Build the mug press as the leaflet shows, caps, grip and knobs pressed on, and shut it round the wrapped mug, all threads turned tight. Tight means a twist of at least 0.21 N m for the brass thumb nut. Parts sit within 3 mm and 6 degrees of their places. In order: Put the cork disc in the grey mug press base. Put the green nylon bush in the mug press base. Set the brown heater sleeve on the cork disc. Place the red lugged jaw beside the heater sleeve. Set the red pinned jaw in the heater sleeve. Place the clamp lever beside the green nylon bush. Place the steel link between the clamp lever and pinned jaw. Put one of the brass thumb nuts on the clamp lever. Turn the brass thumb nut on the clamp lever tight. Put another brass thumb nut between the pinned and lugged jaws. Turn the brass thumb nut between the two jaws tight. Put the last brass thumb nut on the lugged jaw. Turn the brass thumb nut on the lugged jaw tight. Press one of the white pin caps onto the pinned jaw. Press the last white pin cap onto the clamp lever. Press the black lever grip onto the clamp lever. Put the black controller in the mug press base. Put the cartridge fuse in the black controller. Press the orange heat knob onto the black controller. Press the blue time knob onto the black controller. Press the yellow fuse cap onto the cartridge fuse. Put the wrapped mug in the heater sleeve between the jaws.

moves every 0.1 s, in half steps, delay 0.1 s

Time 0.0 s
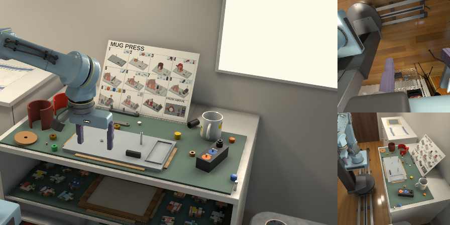C527 R451652501500600500596500473072e375600529

hold
R496498505498502501500
R490492515498504501471
R475504537495510503500
R455526562490520506500
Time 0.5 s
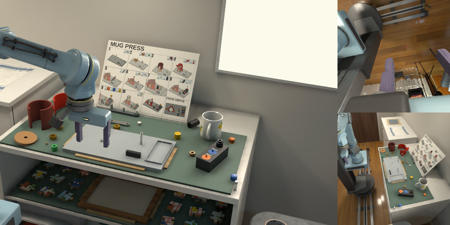C527 R449652503500600498595500470060e373599528

R440542582484528509500
R432550591483530510500
R431552594484530512500
R431550594486532512500
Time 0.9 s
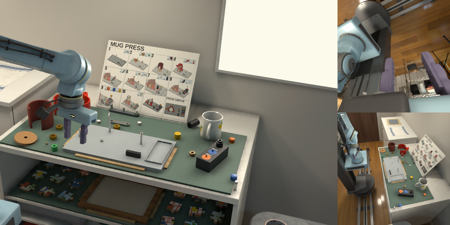C527 R435662523491599487586501450043e360598521

R430552597485532513500
R429552598486532515500
R429552598487532514500
R432552596488532516500
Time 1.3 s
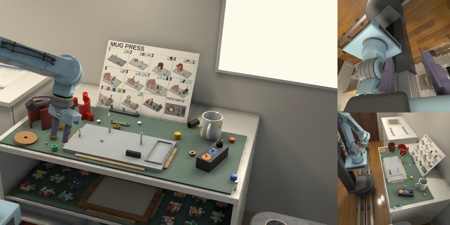C527 R421672541480596481574502433043e360598523

R431552598489532518500
R433550597491532517500
R431550598491532517500
R431552601492532518500
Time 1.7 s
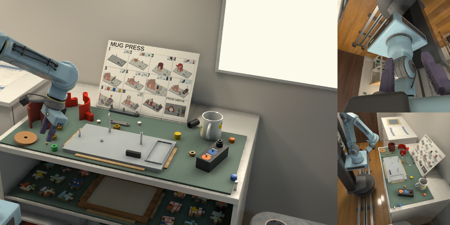C527 R404685565462590479554503416043e365599537

R432552600494532517500
R431552601496532518500
R432550603496532518500
R434550604496532518500
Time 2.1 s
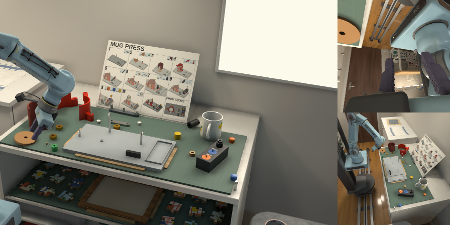C527 R391695584448584484535504407043e368601549

R439548599498532517500
R444546591500530516500
R457540570502522512500
R476536543502514508500
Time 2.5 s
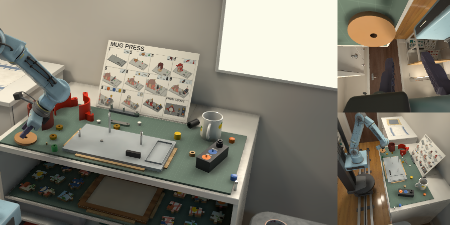C527 R376706605435576495513505401043e370609567

R494524517
hold
hold
hold
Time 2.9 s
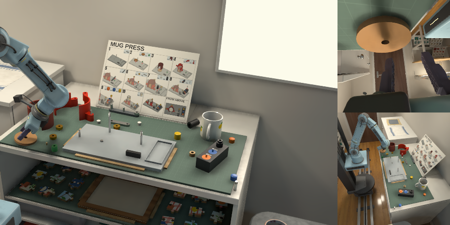C527 R375709607434575498510506401043e371610570

R501500502
R502504503502502499500
R506518506503502498500
R510530506503502496500
R506532503
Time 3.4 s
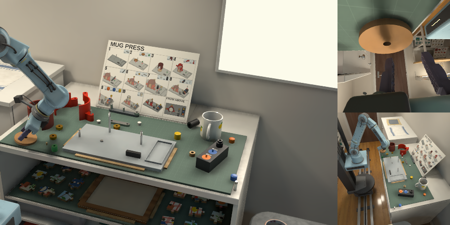C527 R375710608435576499509507401043e371611571

R502524499
R499514498
R500504500
hold
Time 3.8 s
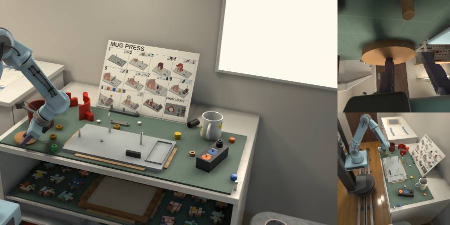C527 R376715608435576500509507401043e373613575

R500500500500500500485
hold
hold
hold
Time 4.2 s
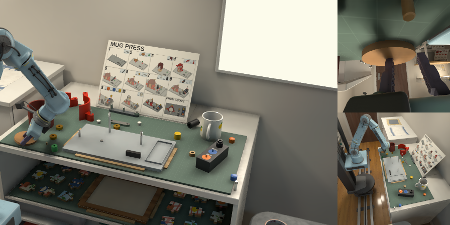C527 R376715608435576500509508401032e373613575

R500500500500500500494
hold
hold
hold
R500480500
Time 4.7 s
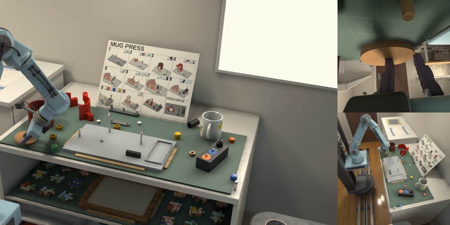C527 R376715608435576500509507401031e373613575

R503460501
R513442499
R531438501
R568456498498500497500
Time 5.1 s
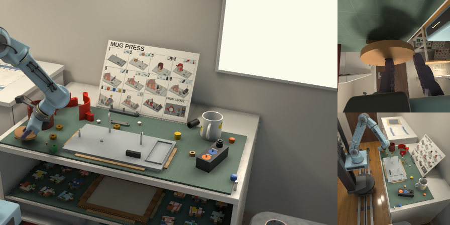C527 R377708608436577500509507401031e371610570

R602480498499498494500
R620494497497498495500
R619496495496500493500
R622496496498500492500
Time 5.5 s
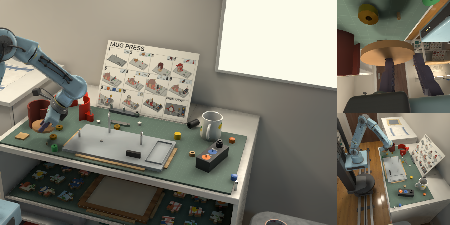C527 R397701607438579498510506401031e378611570

R622494496498500492500
R619496495498500492500
R619498495498500492500
R613502496499500494500
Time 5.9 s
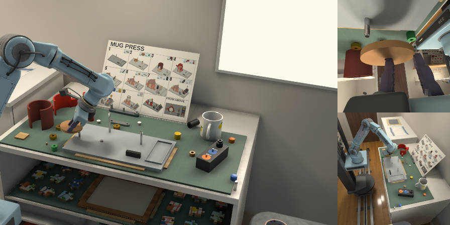C527 R423700607443582497510503401031e391618573

R601510496499500494500
R572528498
R543544499498500497500
R518546499
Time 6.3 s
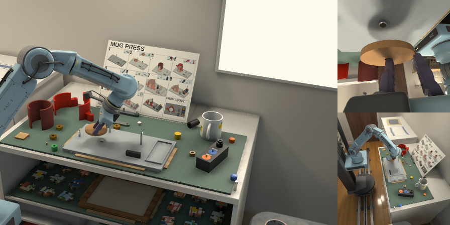C527 R445703606447584495510501400031e406630577

R507536501
R502522499
R500508500
hold
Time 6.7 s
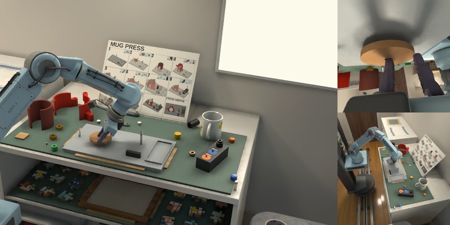C527 R447710606447585495510500401031e408632578

hold
hold
R504502503503500496500
R505506504503500494500
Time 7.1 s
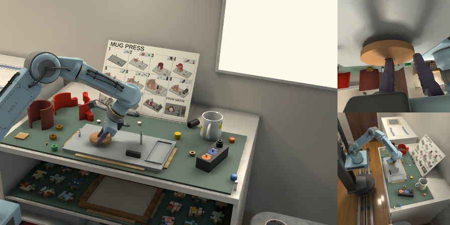C527 R447710606448585496510501400031e408632578

R504510503
R501512502e496506509
R500512500
R500510500
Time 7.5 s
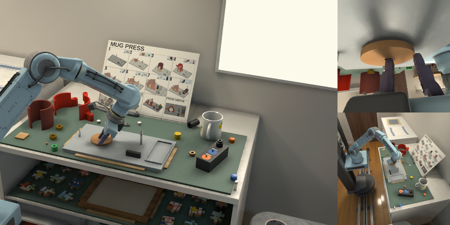C527 R448712606450586496510501401031e407632579

R500506500
hold
R500500500
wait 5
R500500500500500500510
R500500500500500500508
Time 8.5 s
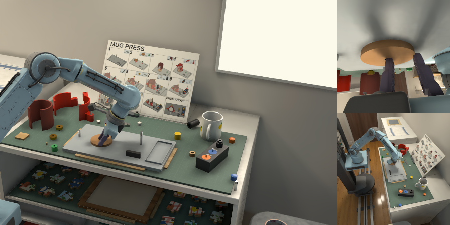C527 R448713606450586496510501401031e407633580

hold
hold
hold
hold
R498490501
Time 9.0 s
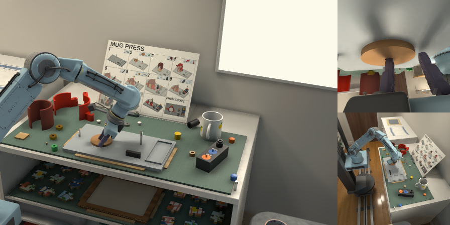C527 R448713606450586496510501401039e407633580

R498472501
R490464499501496497500
R474472494501488490500
R455484489502480483493
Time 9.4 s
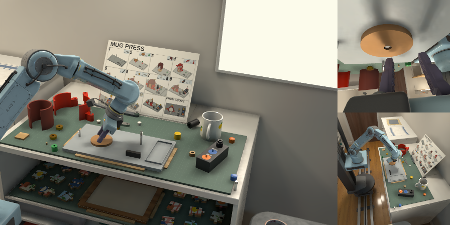C527 R445707606453588495514501401039e403628578

R439494486503474477500
R431502484505470476500
R427504484507468475500
R428504483509468475500
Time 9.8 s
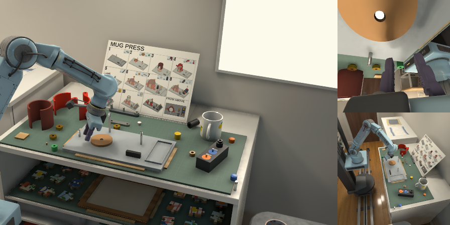C527 R433707603468594490532501405032e391619575

R429502485509468475500
R428502486510468476500
R429502487512468477500
R433504487513470479500
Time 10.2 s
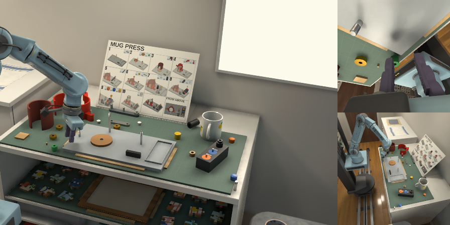C527 R417708600488599493554501416032e375609566

R439504489513474481500
R455506493509480488500
R475514496505488493500
R490516499
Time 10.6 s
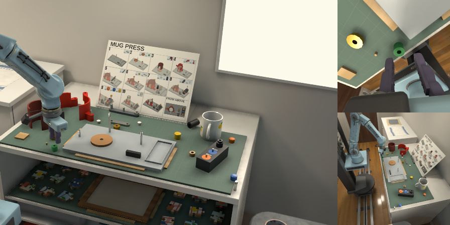C527 R405710598501600500569500428032e366603555

hold
hold
hold
R501514502
R501526502
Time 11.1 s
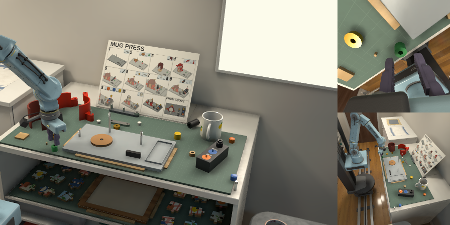C527 R405711598501600500569500428032e366603555

R503530501
R502526499
R502518499
R503510496
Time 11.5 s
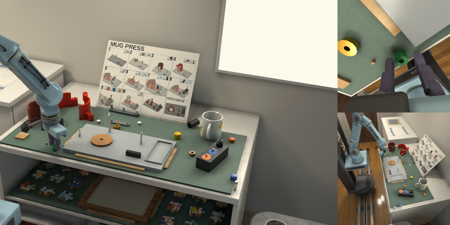C527 R405717598501600500569500428032e368605560

R503504496
hold
hold
R500500500500500500468
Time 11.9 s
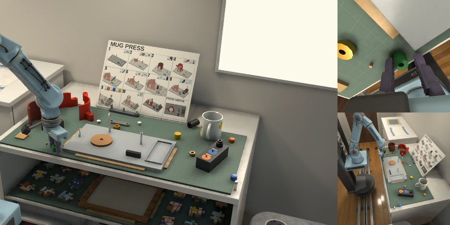C527 R406718597501600500569500428032e368605561

hold
hold
hold
hold
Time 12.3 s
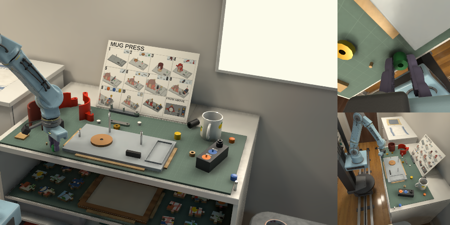C527 R406718597501600500569500428021e368605561

hold
hold
hold
R500484500
R503468501
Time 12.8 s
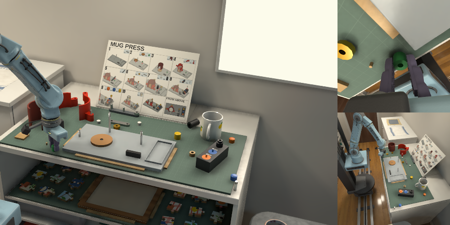C527 R406718597501600500569500428020e368605561

R523462503
R546468508
R578472511
R599474513501500502500
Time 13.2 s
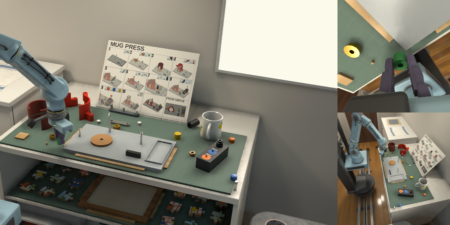C527 R415709599501600500569500428020e370605559

R614476514
R614478514
R616476515
R615476516
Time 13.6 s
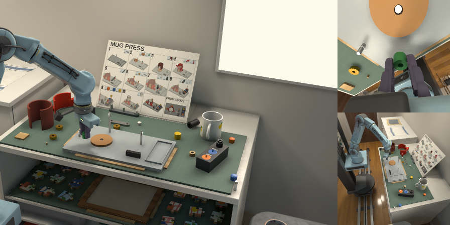C527 R437704602500600500569500428020e379609564

R615476516
R615478516
R612478515
R612478515502498499500
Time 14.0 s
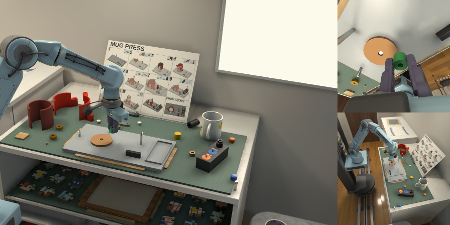C527 R465698605500600500569500427020e397620571

R602480514
R587484513
R558498509
R527512503500500500500
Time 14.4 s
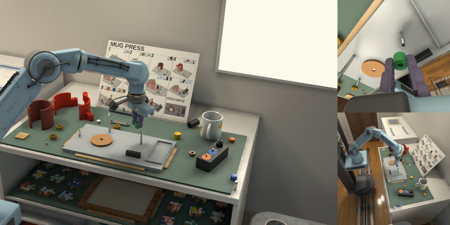C527 R482695608500600500569500428020e409629573

R510510501
R503504501
hold
hold
hold
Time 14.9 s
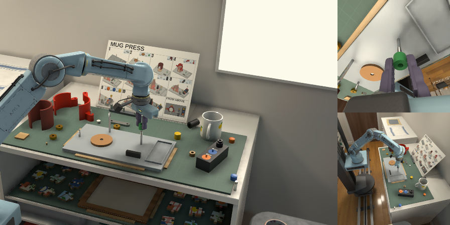C527 R484697608500600500569500428020e412632574

R500504500
R499508498
R499510498501500497500
R500508500
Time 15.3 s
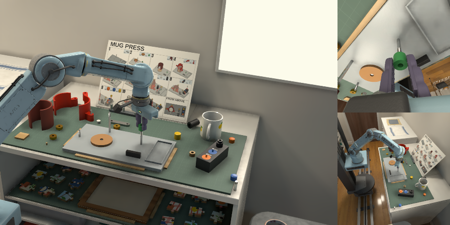C527 R484698608501600500569500428020e412632574

R500510500
R500510500
hold
hold
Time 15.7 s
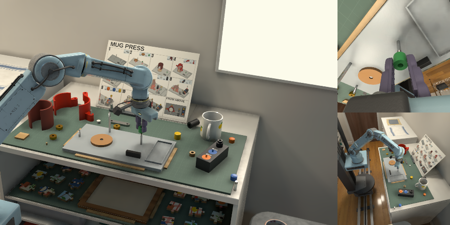C527 R484700608501600501569499428020e412632574

R500516500
R500532500
R499542498499500503500e505514513
R499544498
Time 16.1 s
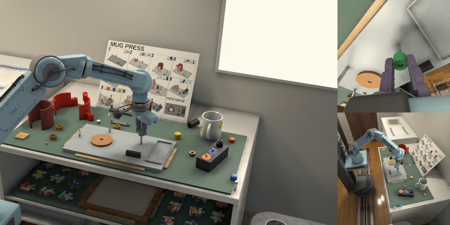C527 R484705608501600501569500428020e413634576

R500542500
R500534500
R500524500
R500514500
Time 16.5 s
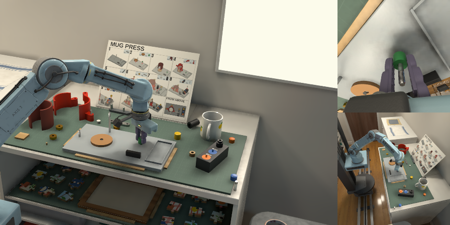C527 R484712608500600500569500428020e414636577

R500506500
hold
hold
R499502498500500500510
R499502498500500500505
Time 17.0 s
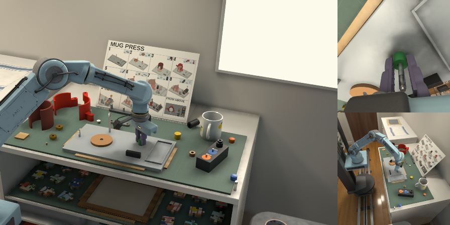C527 R484713608501600500569500428020e414637577

hold
hold
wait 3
R499500503
R497490504
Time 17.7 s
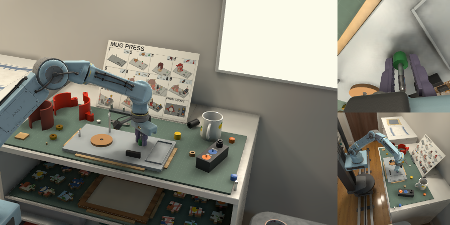C527 R484714608501600500569500428025e414637577

R497474504
R500454500
R500436500
R491426505
